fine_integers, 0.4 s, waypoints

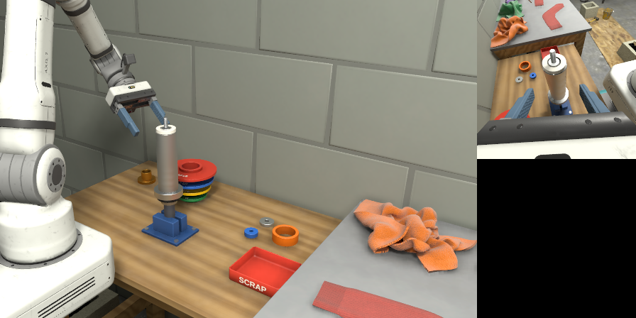R 396 3 273, -14 -77 -62, -98 18 0, 80. Camera -396 -773 643, 77 50 -38, 55 -83 2
39568,311,27337,14992,-18012,7282,8041

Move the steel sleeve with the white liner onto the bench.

38384,-6063,24871,14991,-18012,7280,8041
